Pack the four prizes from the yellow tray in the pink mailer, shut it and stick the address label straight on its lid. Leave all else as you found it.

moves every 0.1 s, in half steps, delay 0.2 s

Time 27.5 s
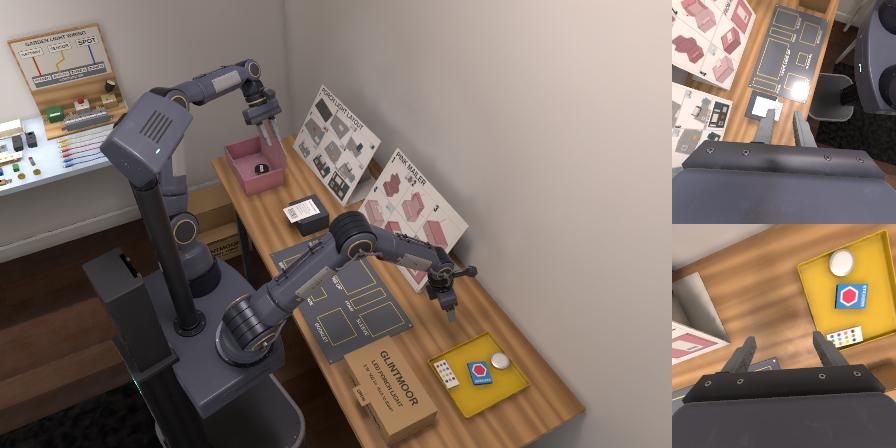C547 R582836469527596505516500401082e505731448 L455774588532585458420500440026e386711550

B497487485
hold
hold
hold
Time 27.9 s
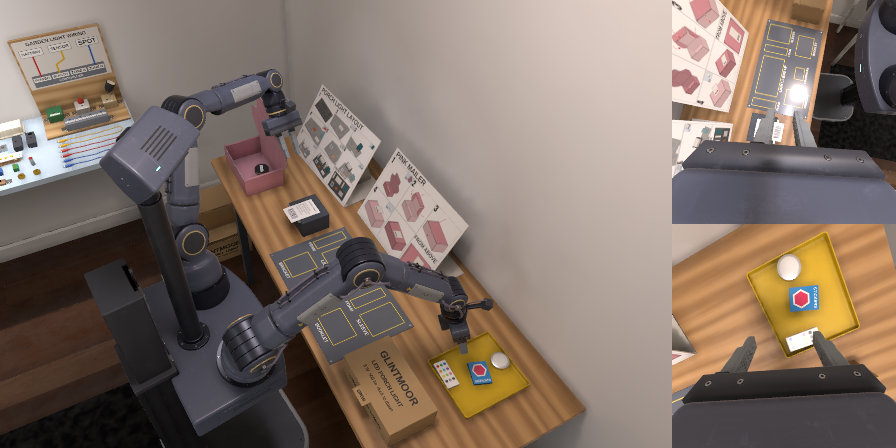C547 R585836453527596503511500401082e507731437 L464774578530585456417500444026e394711544

hold
hold
hold
hold
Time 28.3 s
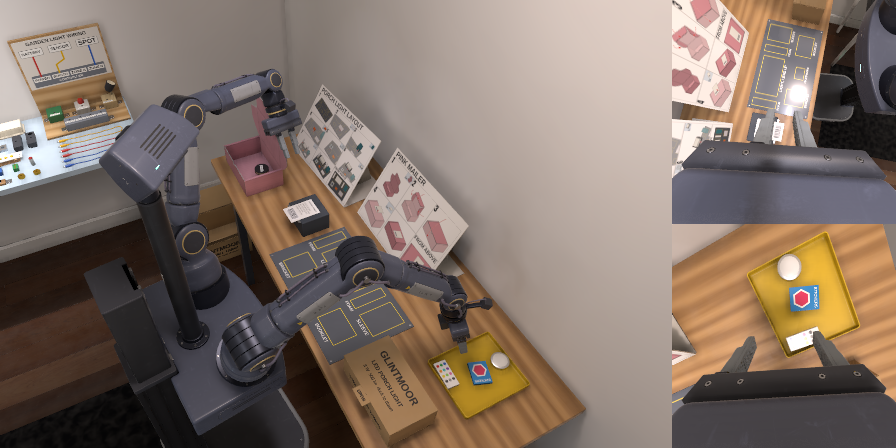C547 R585836454527596503511500401082e507731437 L464774579530585456417500444026e394711544

R520522484
R545546468501500498500
R557558460
R556554463
R552556464500498500500
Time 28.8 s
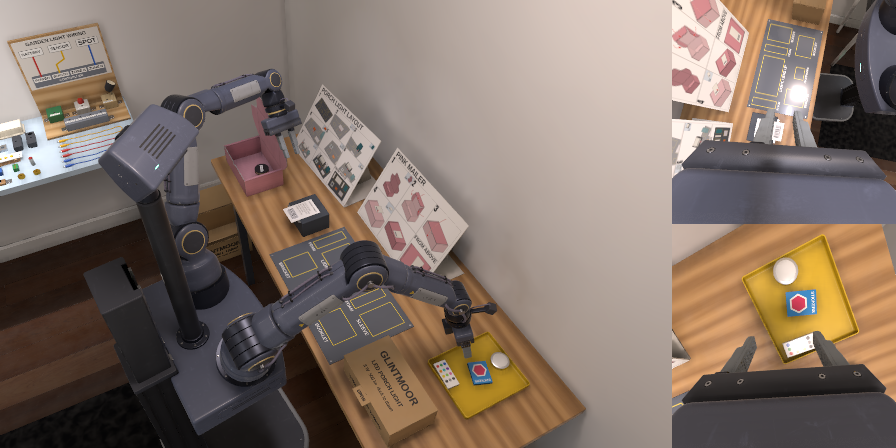C547 R593843449528596503511500401082e513739435 L464774579530585456417500444026e394711544

R548556465
R529540477
R510518491
R498502501
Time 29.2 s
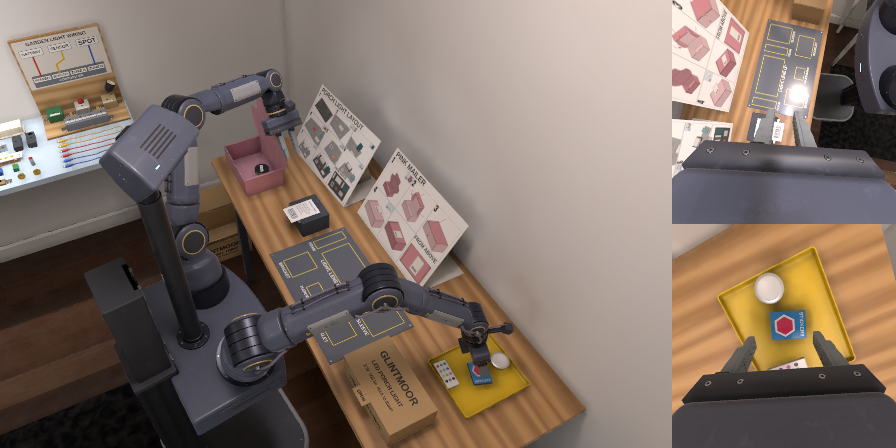C547 R603853443527596504512500401082e521752431 L464774579530585456417500444026e393711544

hold
hold
hold
R502532501
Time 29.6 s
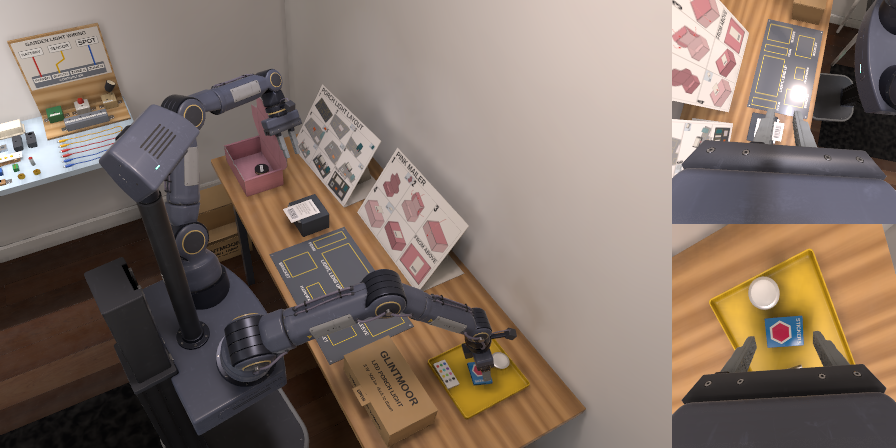C547 R603855443528596504512500401082e521753431 L464774579530585456417500444026e393711544

R507562504
R505568503
R502548499500500500500
R498524499
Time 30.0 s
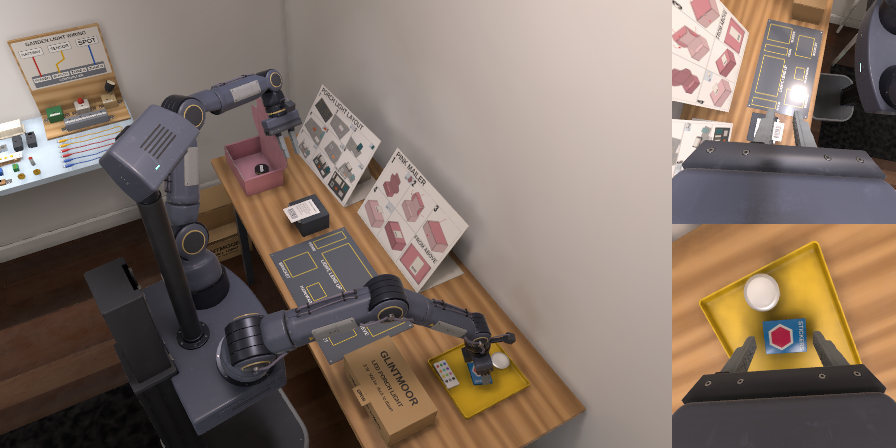C547 R605864443527596504512500401082e524761432 L464774579530585456417500444026e394711544

hold
R496500499
R496500499500500500460
R498500499500500500460
R498500499500500500460
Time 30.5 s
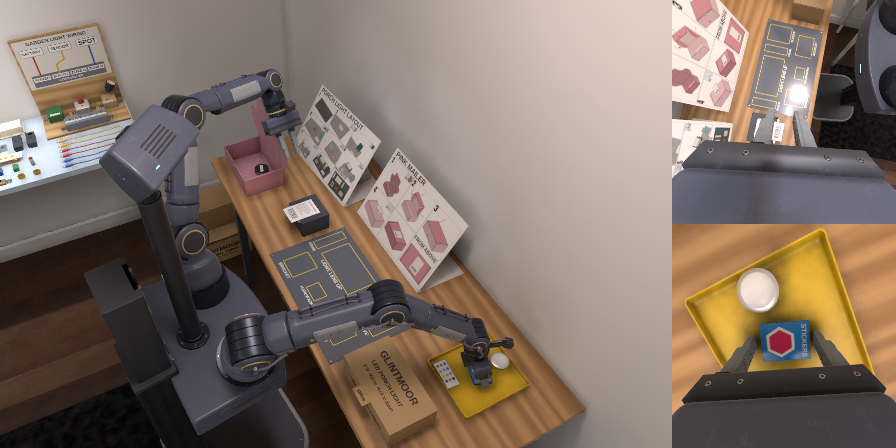C547 R605868443527596504512500401082e525764432 L463774579530585456417500444026e393711544

hold
R495500497500500500460
R495500497500500500490
R498500499500500500490
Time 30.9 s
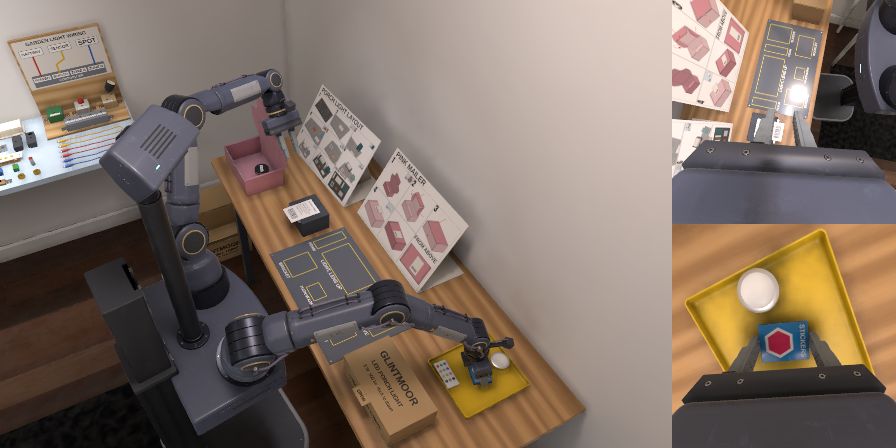C547 R605868443527596503512500401069e525764432 L464774579530585456417500444026e393711544

R498500499500500500490
hold
hold
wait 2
R498474499
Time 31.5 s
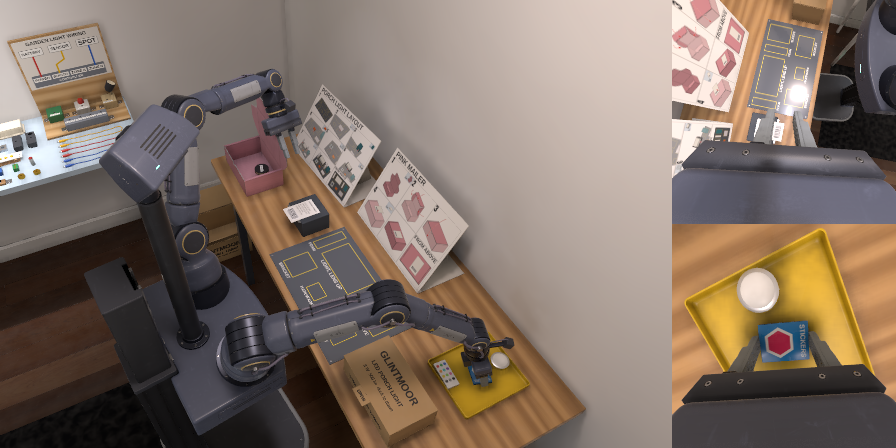C547 R605868443527596503512500401069e525764432 L464774579530585456417500444026e393711544

R494450502499498498500
R477440515499486496500
R457450529496472495500
R434456546496466495500
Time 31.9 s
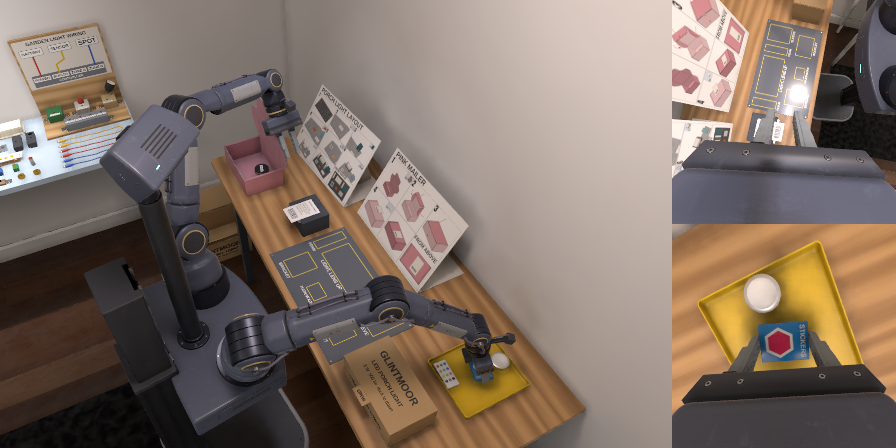C547 R603860445528596504516500401069e522756432 L464774579530585456417500444026e393711544

R419464557495466497500
R410468562496468499500
R410468562496468501500
R407470560497468503500
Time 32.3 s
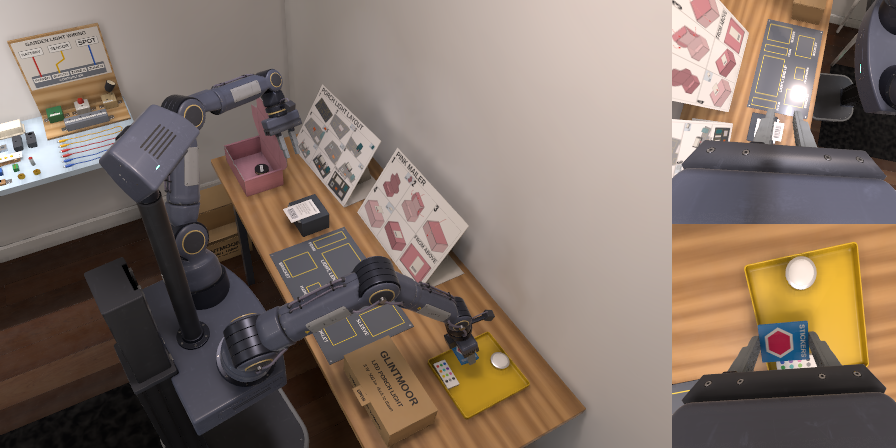C547 R588851456529595508539496408069e514740435 L463774579530585456417500444026e394711544

R409470560497468503500
R405470561497468503500
R405470559497468505500
R404470557495468506500
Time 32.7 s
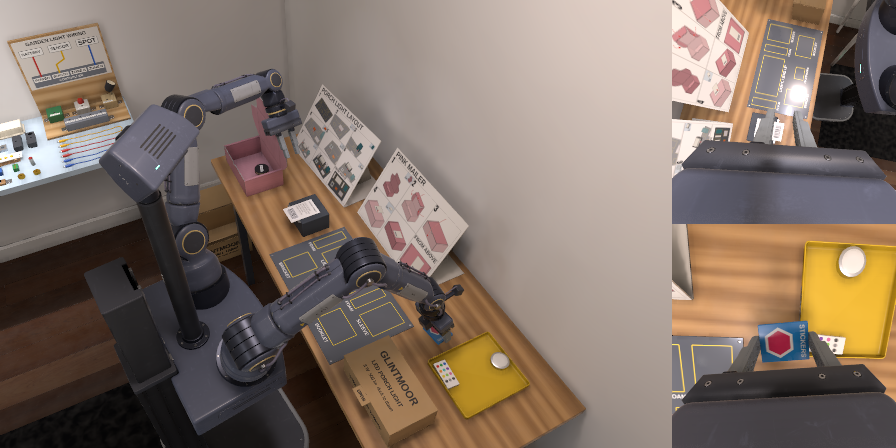C547 R566844471525596513562494422069e505729438 L463774579530585456417500444026e394711544

R405470559495466506500
R404470557496468507500
R404472555496468509500
R402472556495468510500
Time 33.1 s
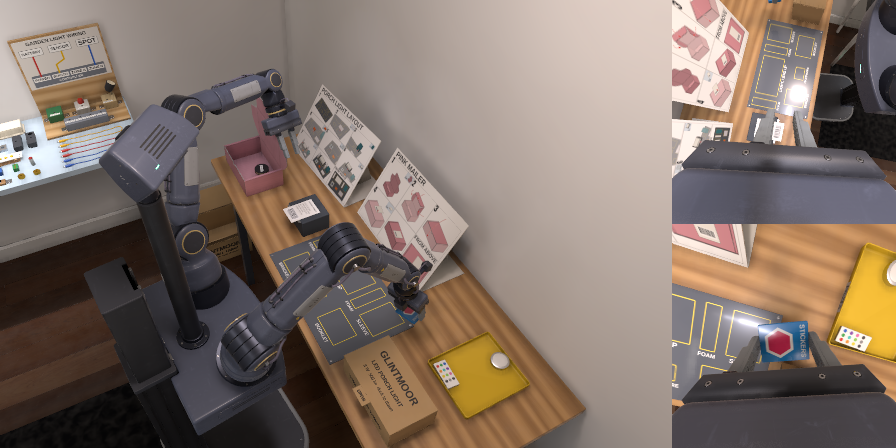C547 R546837483517597515579495439069e496721440 L463774579530585456417500444026e394711544

R410474549495470510500
R443484531496480507500
R479496508
hold
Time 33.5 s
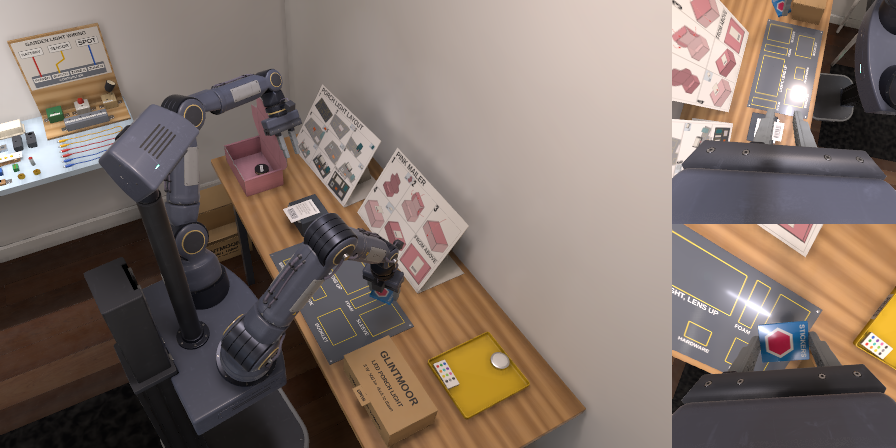C547 R531833492509599514589498454069e490717441 L463774579530585456417500444026e394711544

hold
R498500499
hold
B500502502
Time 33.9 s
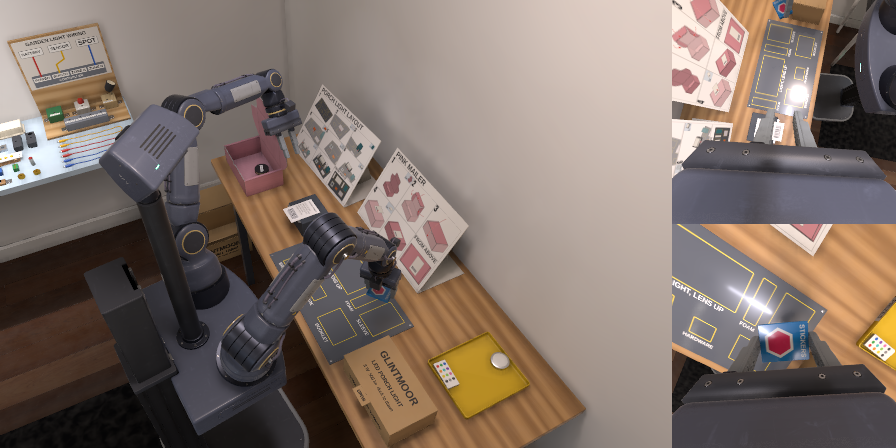C547 R531833492509599514589499454069e490717441 L463774579530585456417500444026e394711544

B502509510
B504520521
B505530533
B506541544
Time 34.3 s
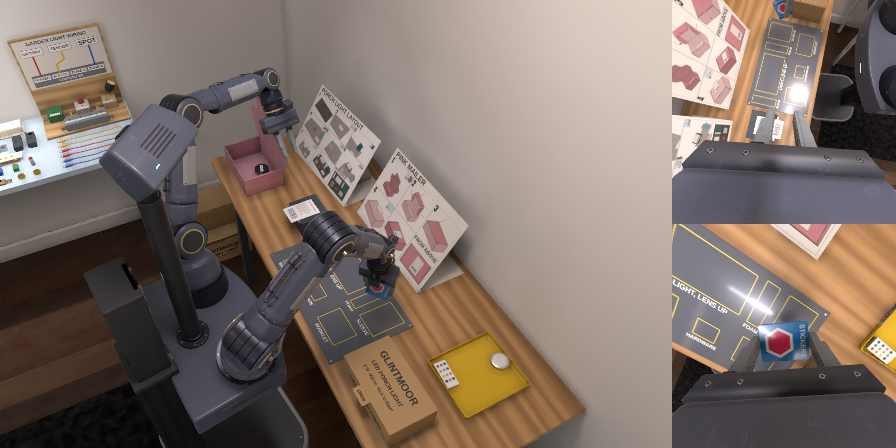C547 R529833499508599515590499457069e489717447 L459774584531585457419500442026e389711547

B508548552
B509555560
B508561566
B508565570
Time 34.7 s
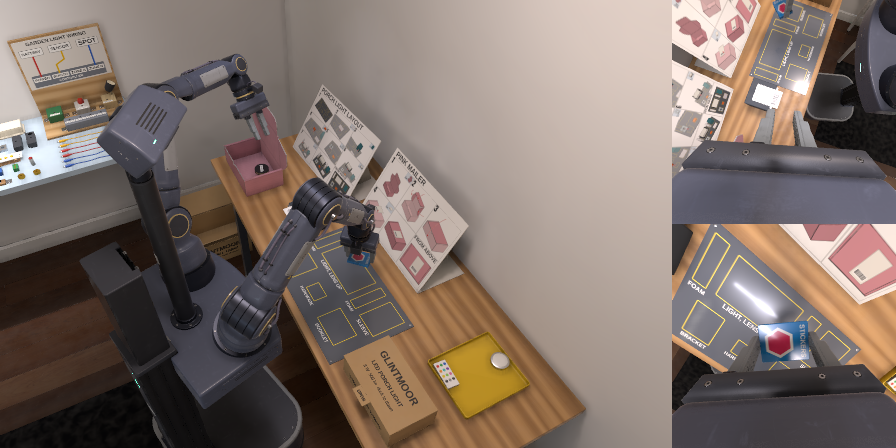C547 R511833536506599515596499471069e480717479 L429774609537585462428500430026e366711562

B509567573
B509569576
B509567572
B509564569
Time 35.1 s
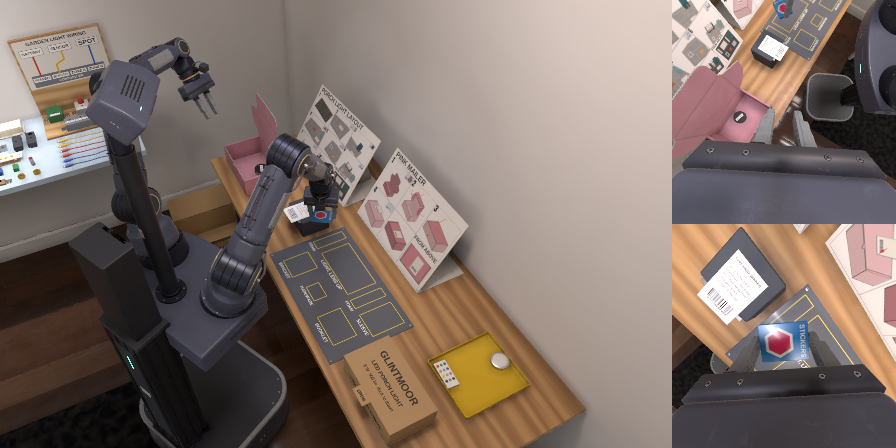C547 R477833582503599516600499492069e459717519 L381774636544585471445500417026e330711577

B508559564
B508553559
B506547552
B504537541
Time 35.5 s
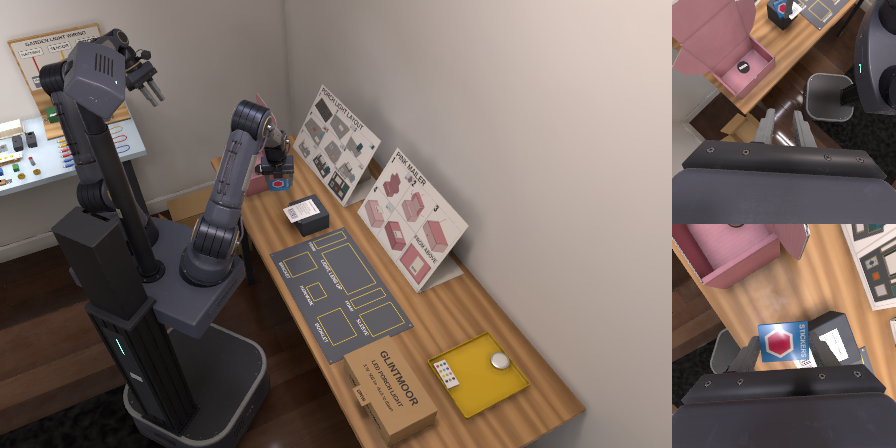C547 R440832616499599517599499511069e433717552 L335772650549585481462501408026e296711584

B504528530
B503516518
B502506507
hold
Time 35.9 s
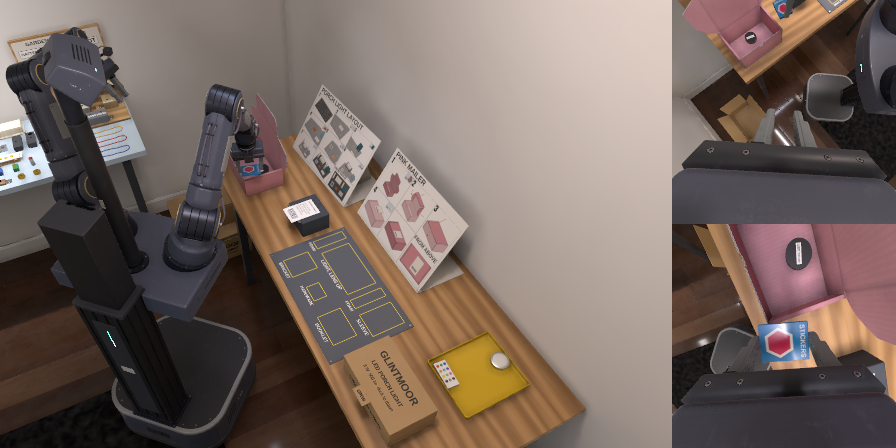C547 R416833632498599516598498521069e418717566 L309774656551585485471500404026e278711584

hold
hold
hold
hold
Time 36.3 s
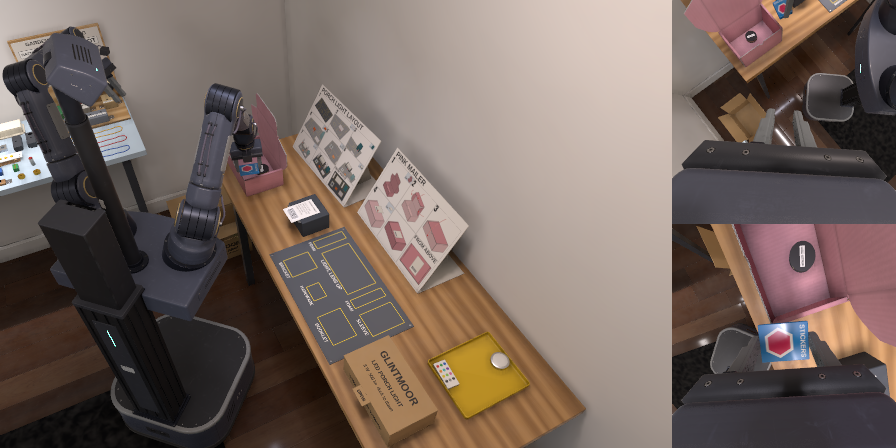C547 R417833631498599516598499521069e418717565 L310774655551585485471500404026e278711584

hold
R502512542502488501500
R501524590503476499500
R502534609502470501500
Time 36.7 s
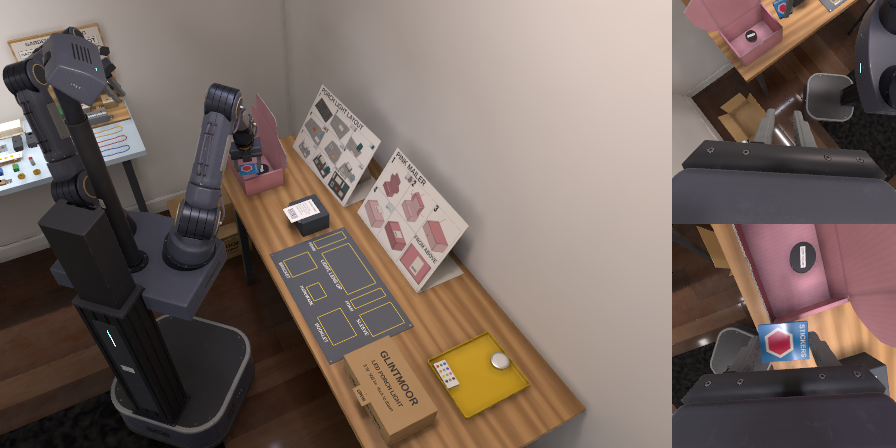C547 R417834634497599517597498524069e418719568 L310774655551585485471501404026e278711584

R501536600501472503500
R506558557501480503500
R509582515501486503500
R509596489
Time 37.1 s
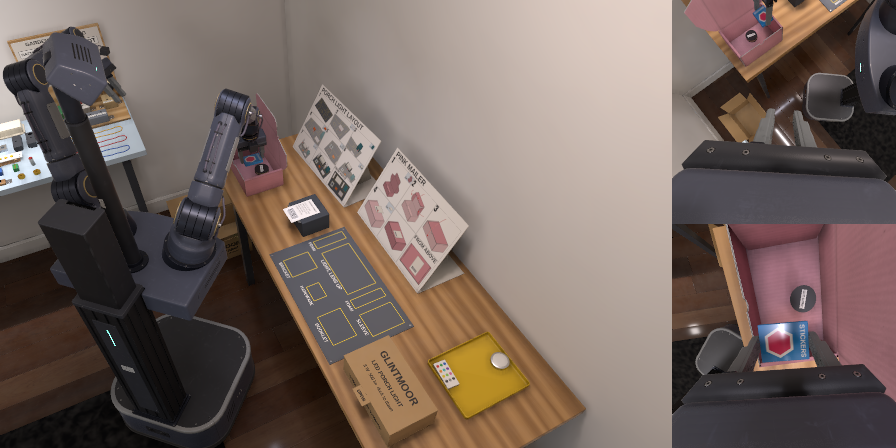C547 R418845654493599515590500543069e422734582 L310774655551585485471500404026e278711584

R508598482
R507590483
R504564491501500498510
R500534496501500498508
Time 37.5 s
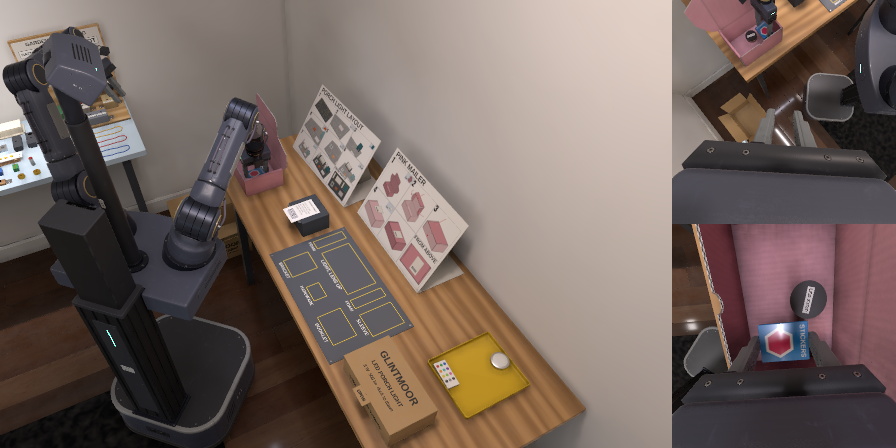C547 R420863652492598515589500545069e425746588 L310774655551585485471500404026e278711584

R500512496500500500500
hold
hold
R499500497
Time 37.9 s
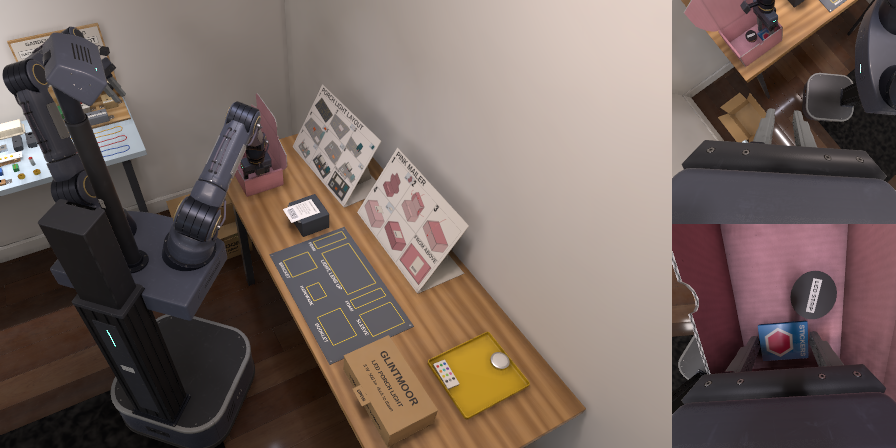C547 R420867651492598516589500545077e425749589 L310774655551585485471500404026e278711584

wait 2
R499476497
R501450498503502499500
R506440500511506489500
R513448501519514482500
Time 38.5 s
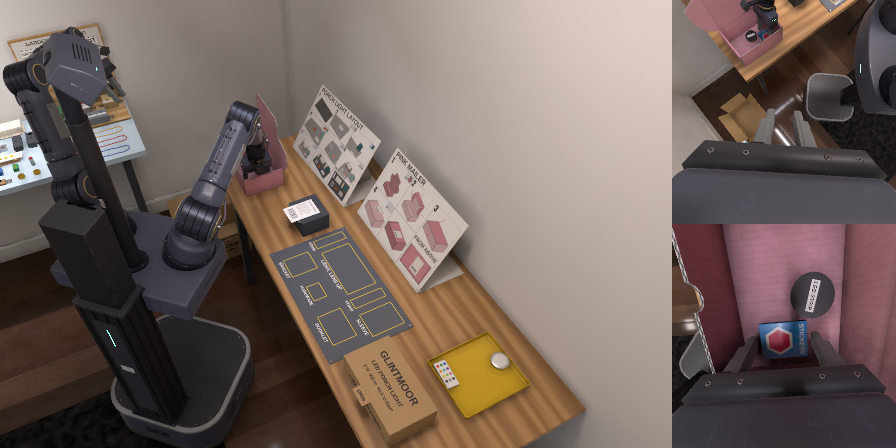C547 R420862652493598516590499544077e425745587 L310774655551585485471500404026e278711584

R517444496527520483500
R520436483531522489522
R525432456526524500500
R527440436519528512500
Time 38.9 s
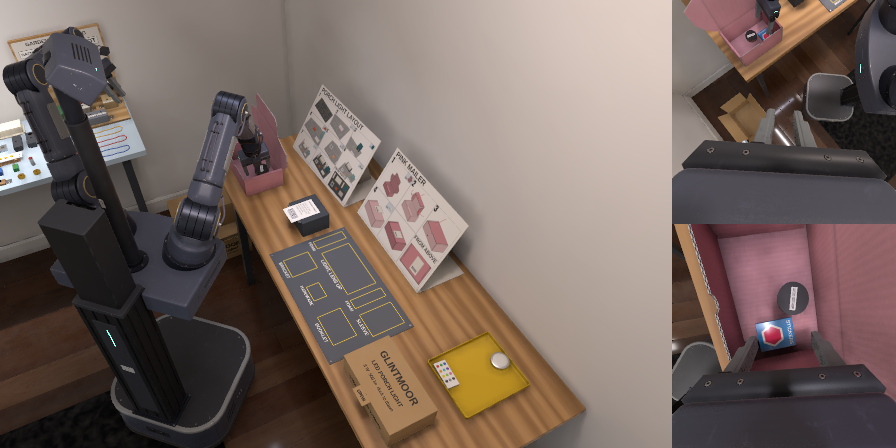C547 R423850651506594533594483531077e415731581 L310774655551585485471500404026e278711584

R534462421505530519500
R539486412493530521500
R555504421488530519500
R572510437488532512500
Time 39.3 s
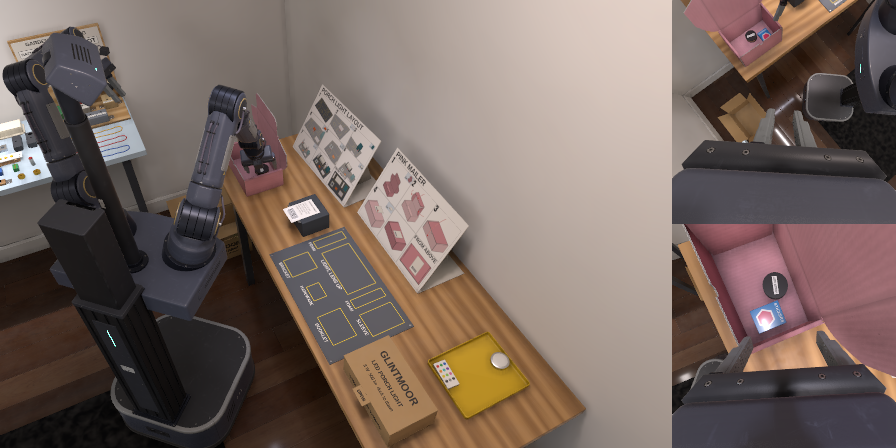C547 R430841635503593537599493509099e423721568 L310774655551585485471500404026e278711584

R594512453494534504500
R610508466499534497500
R617506476496534498500
R618506478493532501500
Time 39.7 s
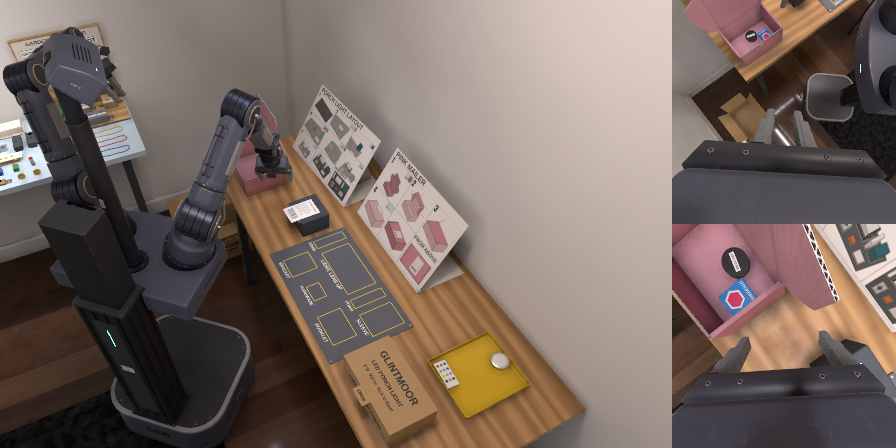C547 R452843624509594532598497483099e431721563 L310774655551585485471500404026e278711584

R615504484491530505500
R617502486491530507500
R611500488491528507500
R603500487491526507500
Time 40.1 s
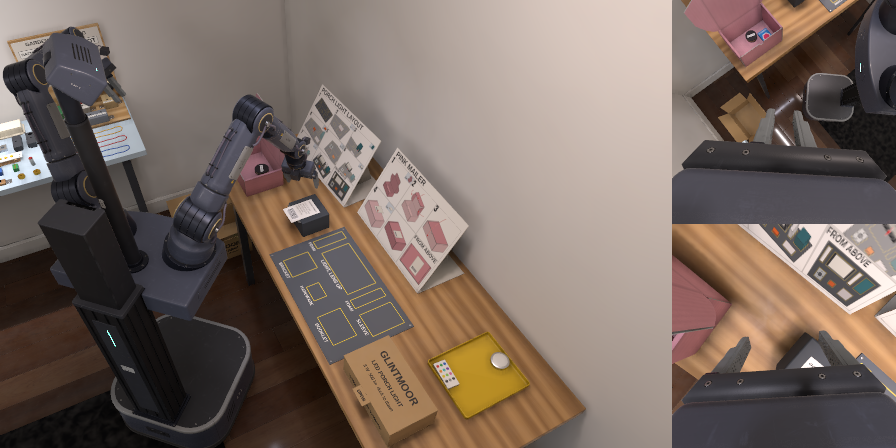C547 R474843622511596524593499463099e440727562 L310774655551585485471500404026e278711584

R569500490494518504500
hold
hold
hold
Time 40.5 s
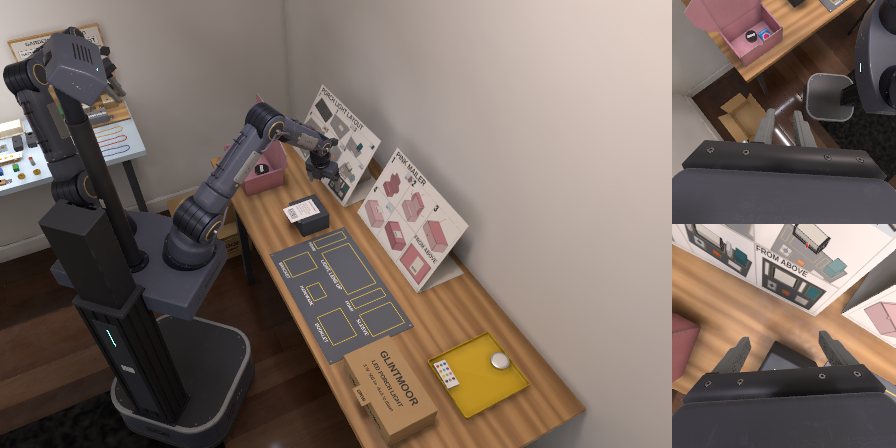C547 R489843620510598518588500452099e446732563 L310774655551585485471500404026e278711584

hold
hold
R498500499
hold
R498500499
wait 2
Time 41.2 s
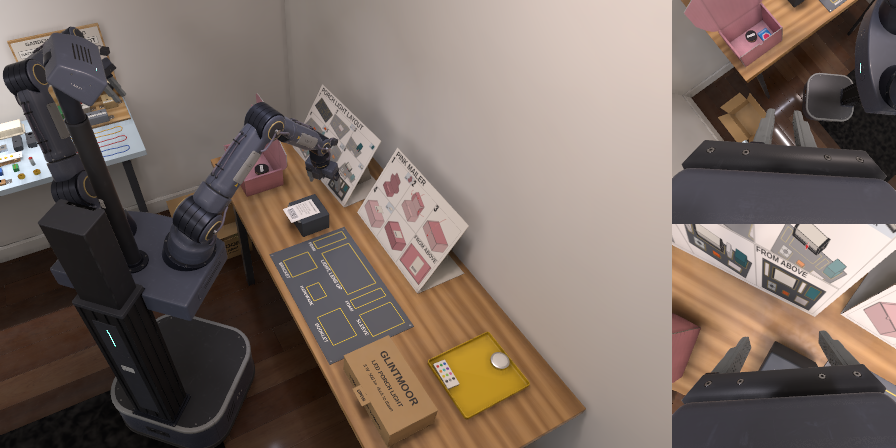C547 R488843621510598518588500452099e445732563 L310774655551585485471500404026e278711584

hold
B499498498
B498491490
B495480478
R504504495 B493469466
B489458454
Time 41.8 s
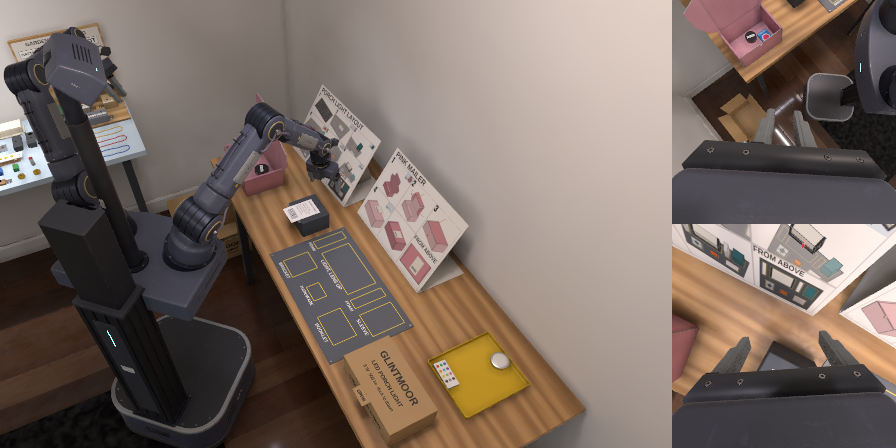C547 R494843615511598518586500449099e450732558 L317774654550585483468500405026e283711584

B486450445
B484444437
B483440431
B482437427
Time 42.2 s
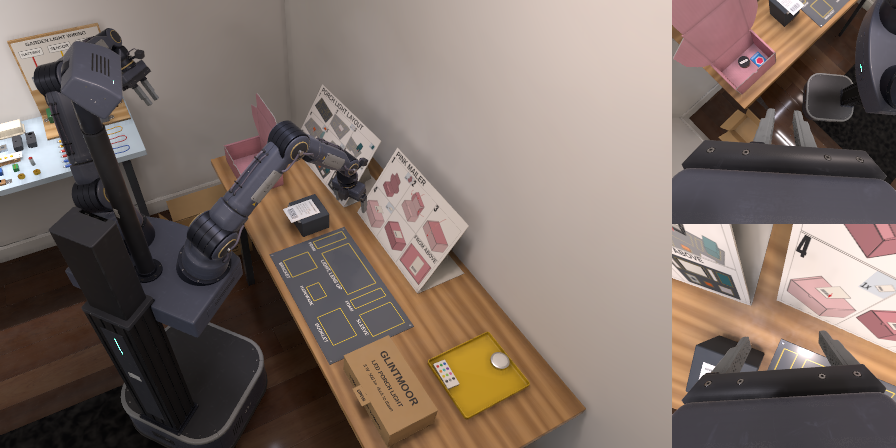C547 R525844579513598516577500436099e472732530 L356774646547585475454500411026e312711582

B481434424
B480433423
B481435426
B483438429
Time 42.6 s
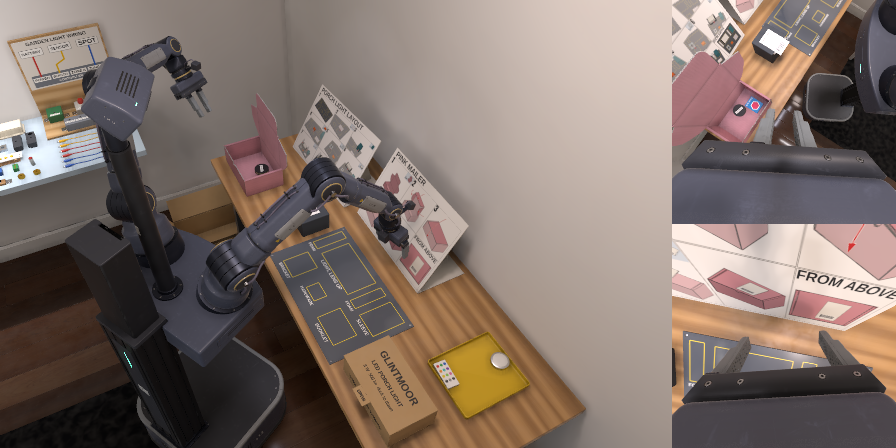C547 R553843529516598513564500423099e494732485 L400774626542585467438500422026e348711570

B485445436
B487451443
B489457452
B492468464
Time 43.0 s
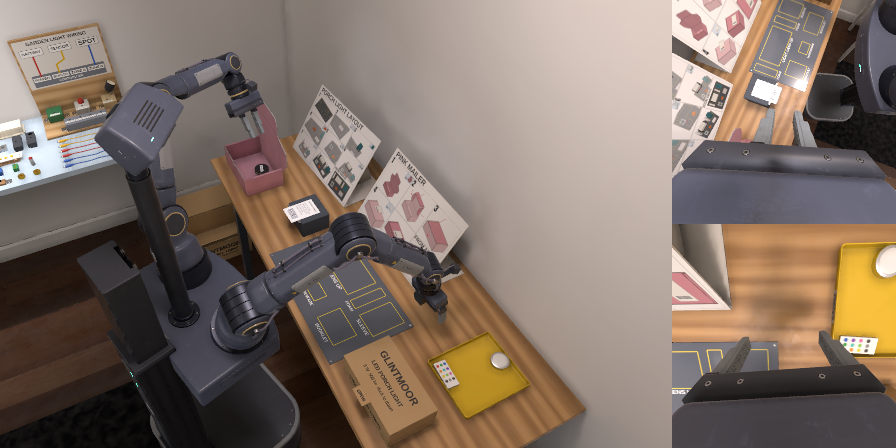C547 R574844465519598510545500411099e506732442 L446774594533585459422500437026e379711554

B494478475
B497488486
hold
hold
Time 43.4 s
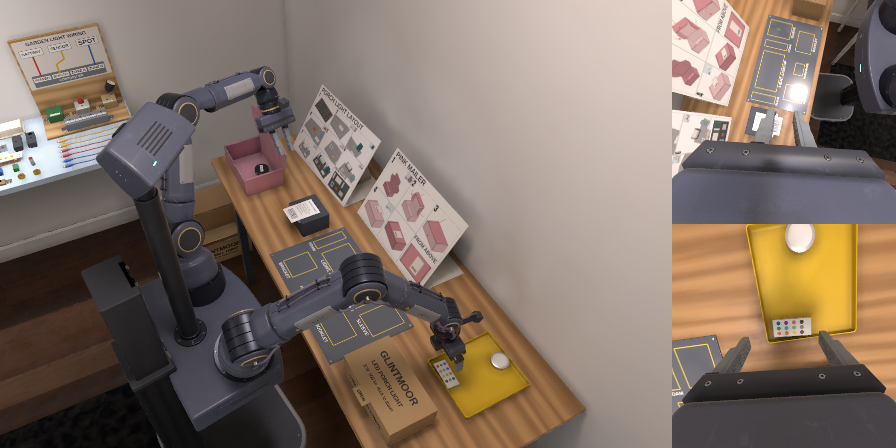C547 R578844442519598508538500408099e508732424 L460774580530585457417500444026e391711545

hold
hold
hold
hold
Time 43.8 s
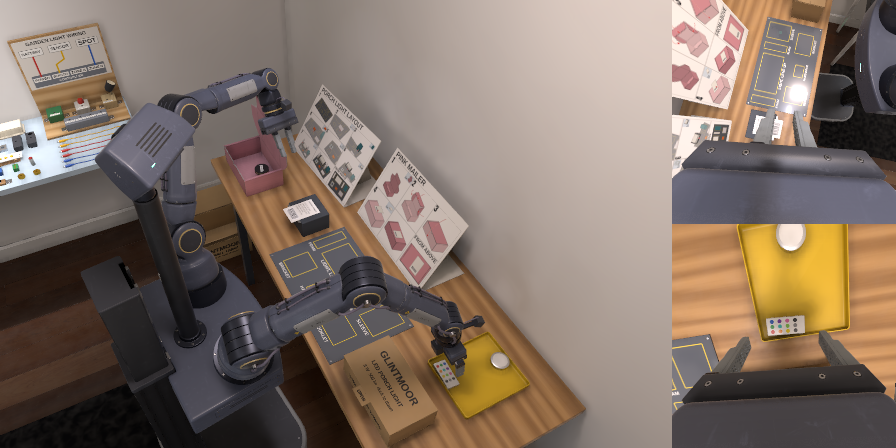C547 R577843442519598508538500407099e508732424 L461774580530585456417500444026e391711545

R498506501500500500495
R504534501
R513566501
R517582501
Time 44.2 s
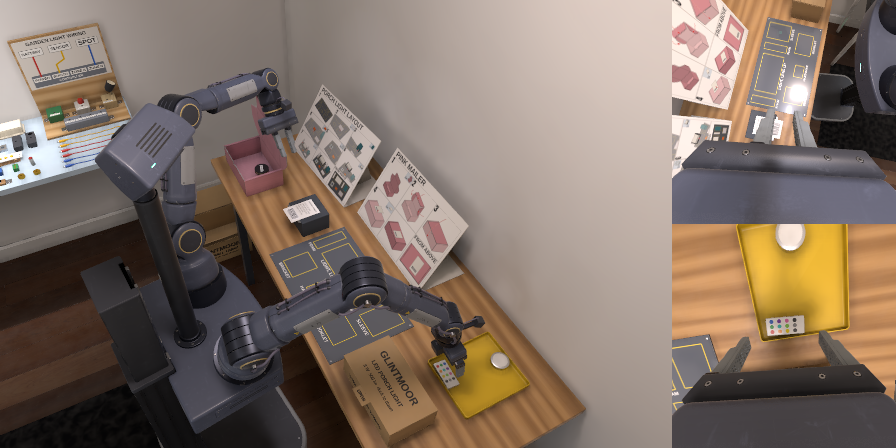C547 R578845442519598508538500407099e510734424 L461774580530585456417500444026e391711545

R517578501
R508550500
R502520499
R498512499
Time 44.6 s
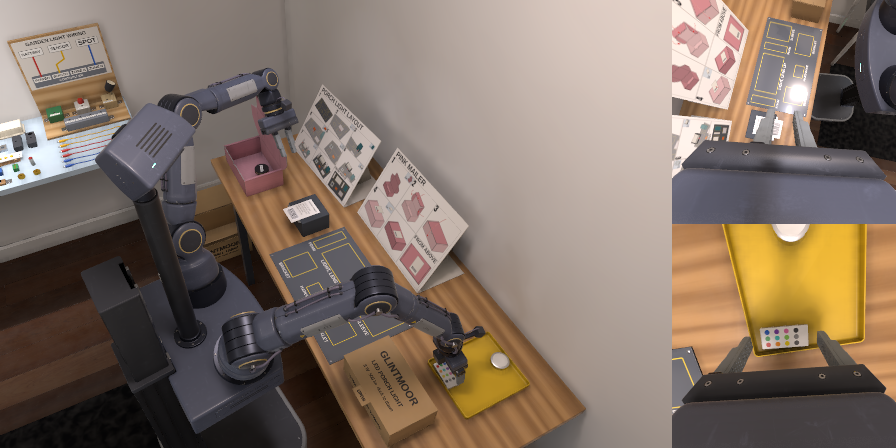C547 R581861442519598508538500407094e517745426 L461774580530585457417500444026e391711545

R498524499500498500500
R498530499
R498528501
R498518499
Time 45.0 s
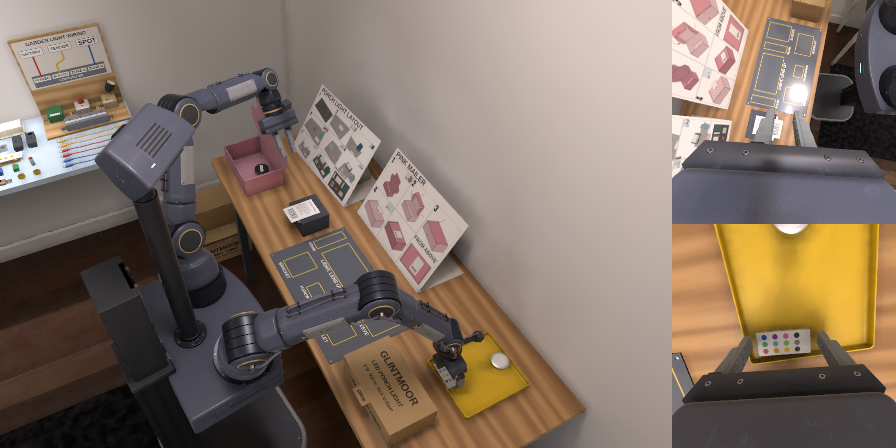C547 R582865442519598508539500408094e518748426 L461774580530585456417500444026e391711545

R498506499
hold
R498500499500500500460
R498500499500500500460
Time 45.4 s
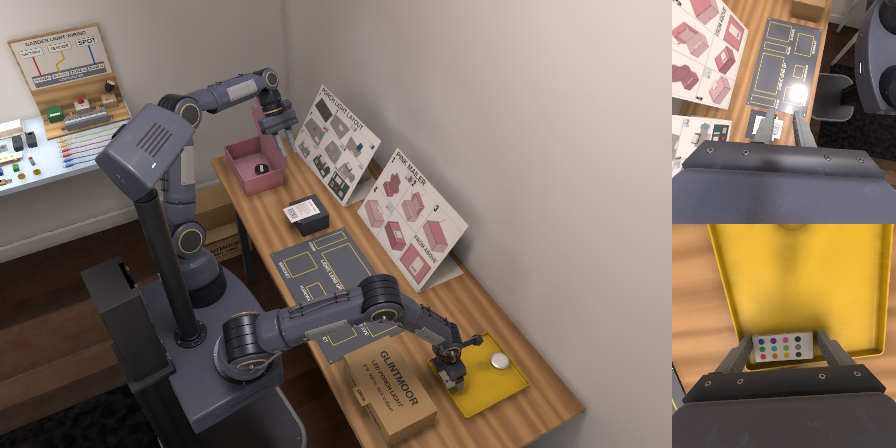C547 R582868442519598508539500408094e519750426 L461774580530585456417500444026e391711545

R498500499500500500460
hold
R498500499500500500490
R498500499500500500490
R498500499500500500490
